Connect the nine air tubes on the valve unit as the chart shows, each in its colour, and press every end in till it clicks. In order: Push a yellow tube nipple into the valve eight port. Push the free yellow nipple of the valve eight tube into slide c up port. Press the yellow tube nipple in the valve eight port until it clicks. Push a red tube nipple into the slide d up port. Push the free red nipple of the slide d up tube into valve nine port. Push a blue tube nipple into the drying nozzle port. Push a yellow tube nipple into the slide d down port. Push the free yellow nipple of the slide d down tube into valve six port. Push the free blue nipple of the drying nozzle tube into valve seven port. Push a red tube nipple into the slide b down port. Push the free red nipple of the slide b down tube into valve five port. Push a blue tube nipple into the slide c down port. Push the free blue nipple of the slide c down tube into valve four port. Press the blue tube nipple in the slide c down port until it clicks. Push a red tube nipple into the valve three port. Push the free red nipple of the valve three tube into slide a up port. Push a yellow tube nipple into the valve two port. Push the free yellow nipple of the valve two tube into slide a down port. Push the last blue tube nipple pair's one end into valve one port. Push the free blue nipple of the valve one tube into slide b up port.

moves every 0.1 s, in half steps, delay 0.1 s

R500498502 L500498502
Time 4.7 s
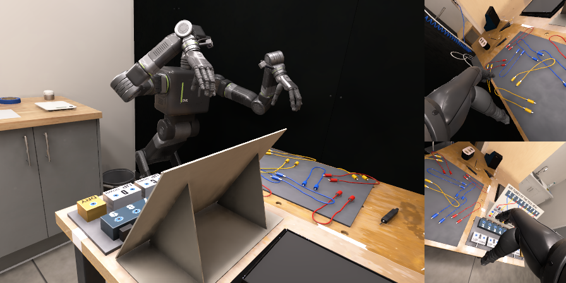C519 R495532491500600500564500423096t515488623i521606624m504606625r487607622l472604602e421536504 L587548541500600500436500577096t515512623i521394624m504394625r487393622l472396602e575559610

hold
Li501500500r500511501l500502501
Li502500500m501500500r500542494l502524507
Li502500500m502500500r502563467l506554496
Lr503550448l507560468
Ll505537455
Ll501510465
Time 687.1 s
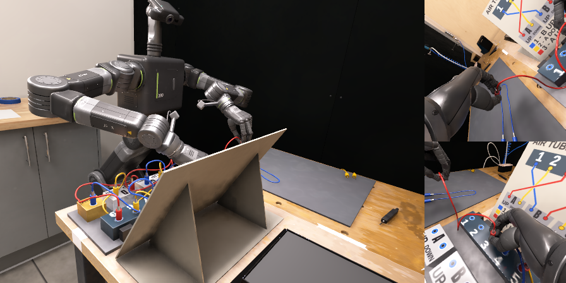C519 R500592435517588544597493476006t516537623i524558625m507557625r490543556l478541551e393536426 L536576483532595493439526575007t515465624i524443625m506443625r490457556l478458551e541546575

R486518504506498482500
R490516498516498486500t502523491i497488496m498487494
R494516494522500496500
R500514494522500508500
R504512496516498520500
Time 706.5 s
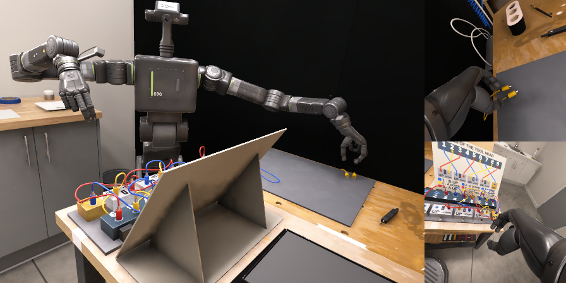C519 R411552444523597511542500409026t515526624i524567625m506567625r490541566l479539560e325528503 L652590495499600500406499535028t515475624i524432625m506432625r490460566l479461560e581548567

hold
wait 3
L500494504
hold
hold
hold
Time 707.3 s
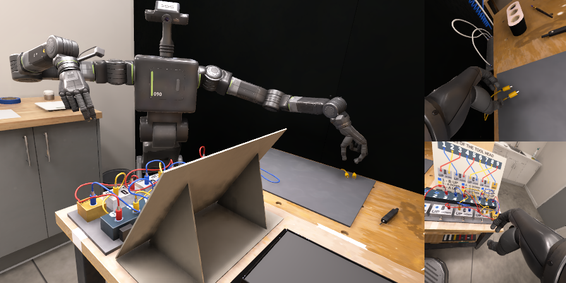C519 R411552444523597511542500409026t515526624i524567625m506567625r490541566l479539560e325528503 L652589496500600500406500535028t515475624i524432625m506432625r490460566l479461560e581547567

L490520488t500498500i500501500m500502500
L482540476500504498500i500499500m500501500
L482554474t500493499i500502500m500503499r500500499l500500498
L486550482t500501500i500500501m500499500r500500501l500500499
L490546490500502500500t500496499i500501500m500502500r500500499
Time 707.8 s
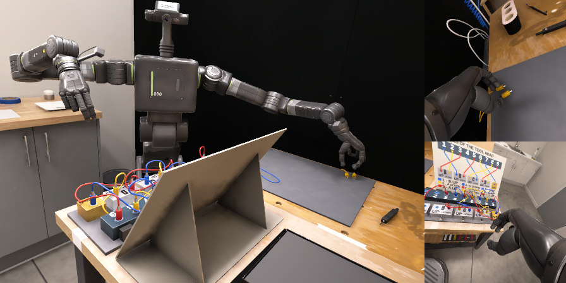C519 R411552444523597511542500409026t515526624i524567625m506567625r490541566l479539560e325528503 L650596492501600500407500537025t515472624i524432625m506433625r490460566l479461559e580550566

L496536496t500501501i500501500m500500501r500500501l500500501e498508494
L500520500t500498500i500502500m500501500
Lt500493498i499504499m500503499r500500498l500499498
L498502502t500501500i500501500m500498501r500500501l501500500
Lr500500501l500500501
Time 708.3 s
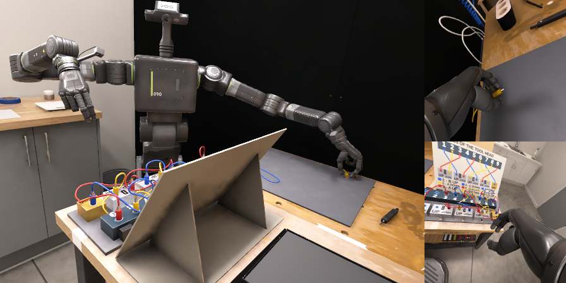C519 R411552444523597511542500409026t515526624i524567625m506567625r490541566l479539560e325528503 L649604491501600500407501537018t515469623i524435625m506436624r490460566l478461559e579553564

Lm500496502r500500501
hold
L500502500
L502504500m500496501
L504504500
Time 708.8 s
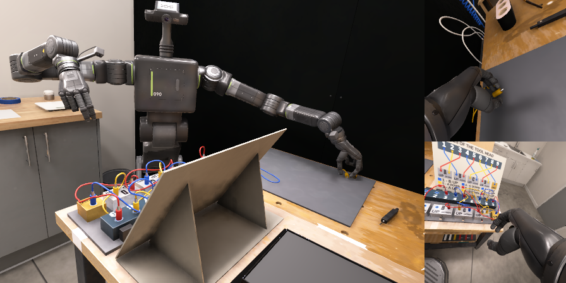C519 R411552444524597511542500409026t515526624i524567625m506567625r490541566l479539560e325528503 L648604491501600500407501537022t515472624i524435625m506435625r490460566l478461560e579553565

L504502500
hold
Lm500498501
L500504500t500496500i500504500m500504500
hold
